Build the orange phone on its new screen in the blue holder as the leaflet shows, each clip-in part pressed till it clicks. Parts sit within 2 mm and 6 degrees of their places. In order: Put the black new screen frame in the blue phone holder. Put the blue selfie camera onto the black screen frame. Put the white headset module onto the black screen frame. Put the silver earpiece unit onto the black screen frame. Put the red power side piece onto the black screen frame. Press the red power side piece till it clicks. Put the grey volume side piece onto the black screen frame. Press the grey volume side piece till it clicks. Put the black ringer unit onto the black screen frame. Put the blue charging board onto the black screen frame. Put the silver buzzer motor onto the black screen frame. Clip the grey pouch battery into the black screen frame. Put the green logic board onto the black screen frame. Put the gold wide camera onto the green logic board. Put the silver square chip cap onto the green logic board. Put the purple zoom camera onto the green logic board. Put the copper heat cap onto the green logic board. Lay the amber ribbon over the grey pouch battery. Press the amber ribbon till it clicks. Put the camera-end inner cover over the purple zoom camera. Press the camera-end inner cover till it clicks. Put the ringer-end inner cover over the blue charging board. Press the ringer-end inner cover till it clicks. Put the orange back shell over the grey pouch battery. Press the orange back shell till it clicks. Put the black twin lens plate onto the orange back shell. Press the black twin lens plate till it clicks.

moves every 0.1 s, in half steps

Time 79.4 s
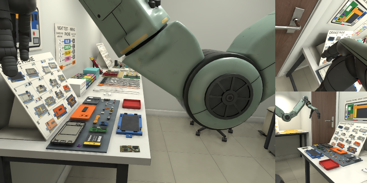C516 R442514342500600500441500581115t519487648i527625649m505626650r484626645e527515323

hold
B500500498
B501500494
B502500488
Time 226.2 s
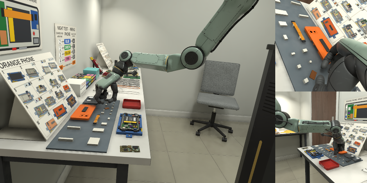C516 R465588492500600500417500443010t522536629i524577631m507552589r487548580e563518476

R504534491500490500500
R501524497
R500516500
R502510499
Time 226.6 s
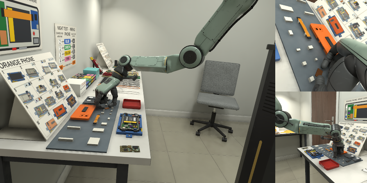C516 R465593492500600500419500441010t522535629i524577631m507552589r487548580e562517476

hold
hold
Rt500502500i500498500
Rt500505500i500495500
hold
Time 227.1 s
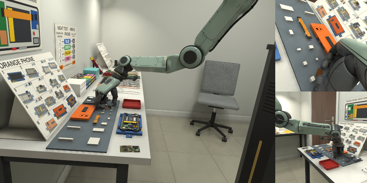C516 R465593491500600500419500441008t522537629i524575631m507552589r487548580e562517476

Ri501495500
R501502502t500498499i500499499
Rt501501498i501497498m500500498r500500498
Rt501502498i501496498m501500496r500500496
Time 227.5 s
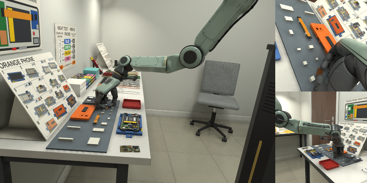C516 R465593492500600500419500441007t522537628i524573630m507552589r487548579e562517476

R500500500
Rt500504499i500496499m500500496r500500496
Rm500500496r500500497
Rt500505498m500500496r500500497
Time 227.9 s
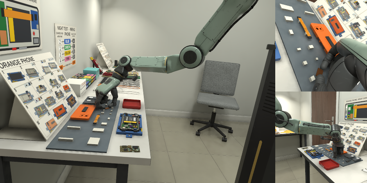C516 R465593492500600500419500441006t522537629i524573631m508552584r487548574e562517476

R500500500i501496498m500500496r500501497
R500494500
R502486499m500500496r500501497
R509480491
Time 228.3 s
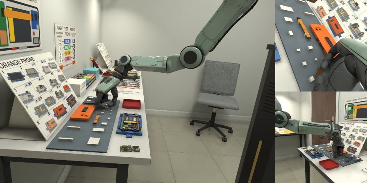C516 R465591492500600500419500441006t522537629i524573631m508552579r487549571e563517476

R517478477500502500500m500501497r500501497
R530482460500512500500
R541486447500520500500
R551488435500526500500m500501499r500502499
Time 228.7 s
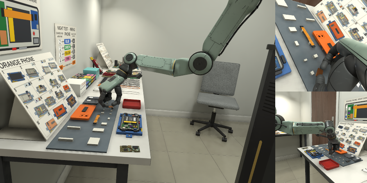C516 R472587484500600500414500448007t522537629i524573631m508553576r487550568e573523469

R561490425499530498500
R566494417499532498500
R565498415500532500500
R565500415500532500500
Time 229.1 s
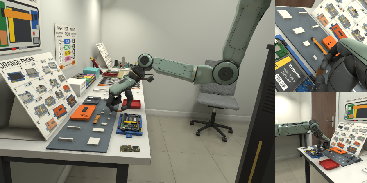C516 R485586466500600500405500470007t522537629i524573631m508554576r487552567e596529457

R567502415500530500500
R562506422500530500500
R555510430500532500500
R541510447498530501500
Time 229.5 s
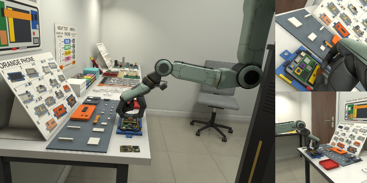C516 R499587449500600501400500494007t522537629i524573631m508554576r487552567e615529454

R527512467497530499500
R514510483497522499500
R503506494
R502502499499502498500
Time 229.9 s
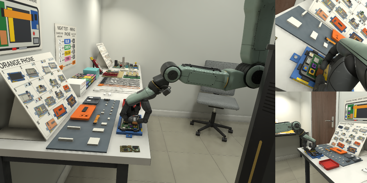C516 R503588444500600500400500510007t522537629i524573631m508554576r487552567e619529455

R500500500
hold
R500502500500496500500
R500504500501492502500
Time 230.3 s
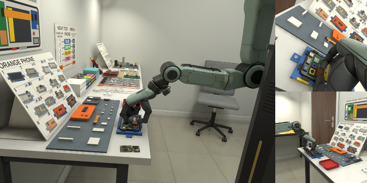C516 R503588444500600500400500509007t522537629i524573631m508554576r487552567e619529455

R500506500
R500506500500498500500
R500504500
hold
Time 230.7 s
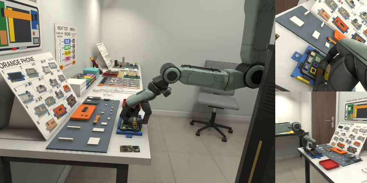C516 R503590444500600500400500506007t522537629i524573630m508554576r487552567e619529455

hold
Rt501503499i500497499
Rt500501500i500499500
R500498500t500499500i500501500
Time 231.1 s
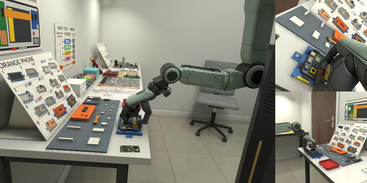C516 R503590444500600500400500507007t522537629i524573630m508554576r487552567e619529455

R500490500
R497480502t500502500i500499500m500498514r500496512
R481474506t500504499i500497499m500498512r500496511
R458472512t500506498i500495498m500500504r500499504
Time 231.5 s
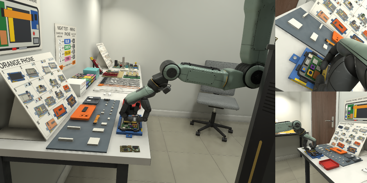C516 R501586445500600500400500506005t522538629i524572630m508552586r487548576e617529455

R432476518501500502500t500502500i500499500m500501504r500500504
R411482522500502504500t500499501r500500503
R404486524500504504500t500501500i500499500m500500502r500500502
R406488525501502506500t500501501i500500501m500500501r500500501
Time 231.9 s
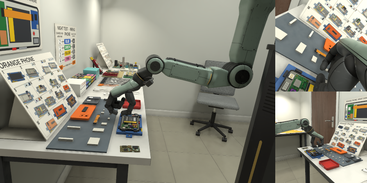C516 R483582449498600500400498508002t522540628i524571630m508552589r487549579e601530454

R409492526501502506500t500502500i500499500r500500499
R415494525501502506500t500500501i500501501r500500501
R433498519500502509500
R456502511500502509500r500500501
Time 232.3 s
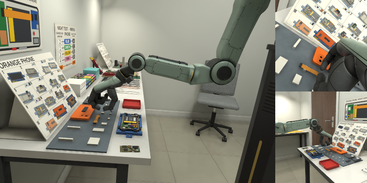C516 R465581454494600500401494509001t522542629i524571631m508552589r487549579e585527454

R480500505
hold
hold
R500502500
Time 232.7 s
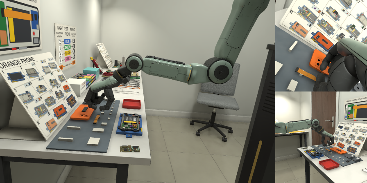C516 R462580455491600501401491509001t522542629i524571631m508552589r487549580e583527455

hold
R499506498
R497526495
R495544491
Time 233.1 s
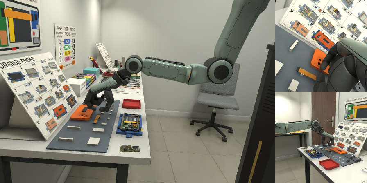C516 R461583455491600501401491510001t522542629i524571631m508552589r487549580e583527454

R496542493
R498526497
R500516500
R500510500
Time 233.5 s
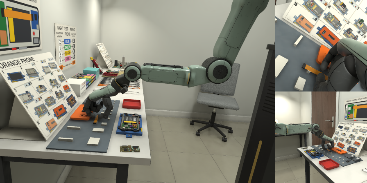C516 R461590454491600501401491509001t522542629i524571631m508552589r487549580e582527454

hold
hold
Rt500502500i500498500
Rt500505500i501495500
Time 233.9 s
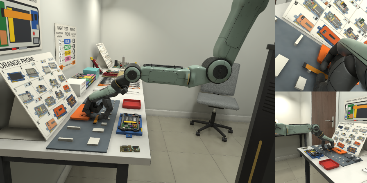C516 R461591454491600501401491509000t522542629i524571631m508552589r487549580e582527454

hold
Rt500500499i500499499
Rt500502498i500497498m500500499r500500499
Rm500500496r500500496
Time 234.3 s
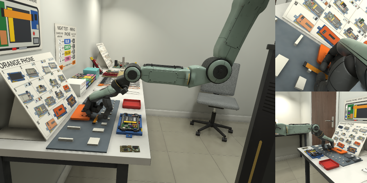C516 R461591454491600501401491509000t522544629i525569631m508552589r487549580e582527454

Rt500503499
Rm500500496r500500496
Rm500500496r500500497
Rm500500496r500500497
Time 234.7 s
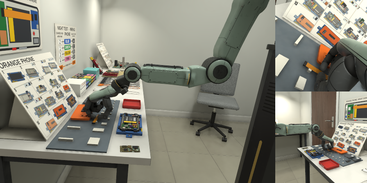C516 R461591454491600501401491509000t522544629i524569631m508552584r487549575e582527454

hold
R500500500m500501498r500501498
R500494500
R503486501
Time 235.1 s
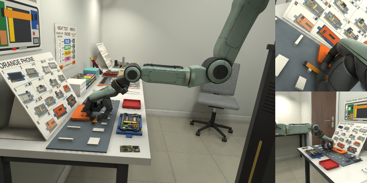C516 R461590454491600501401491509000t522544629i524569631m508553581r487549572e582527454

R514478501
R529476502
R552480503
R571484504
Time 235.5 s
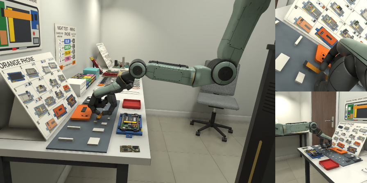C516 R467585454491600501401491510000t522544629i524569631m508553580r487550572e589528454

R578490504
R579498506
R579504506
R572506506
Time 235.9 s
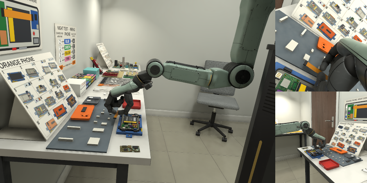C516 R485584455491600501401491509000t522544629i524569631m508553580r487550572e607530454

R553510505
R533512502
R514508501t500502499i501496498r500501499
hold
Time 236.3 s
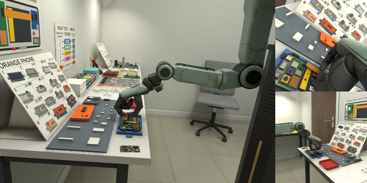C516 R493586456491600501401491510000t522544629i524569631m508553580r487550571e615529454

hold
hold
R500506500503488496500
R498512501503478494500
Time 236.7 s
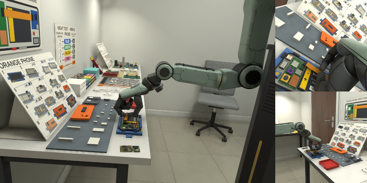C516 R493587456492600501400492506000t523544629i525569631m508553580r487551571e614529454

R498512501500484496500
R500510500
R500508500
R500506500
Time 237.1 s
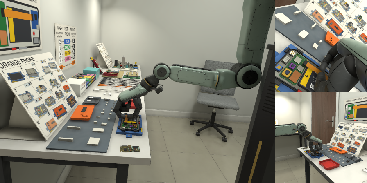C516 R493589456494600501400494498000t523544629i525568631m508553580r487551571e612530454

hold
hold
R500504500
R500506500t500501499i500497498
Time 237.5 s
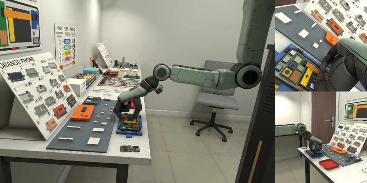C516 R493589456494600501400494499000t523544628i525568631m508553580r487551571e612530454

R502506499t500501500i500499500
Rt500500501i500501500
Rt500499500
Ri500502500
R500506500t500498500
Rt500497501i500503501
Rt500496501
Ri499504502
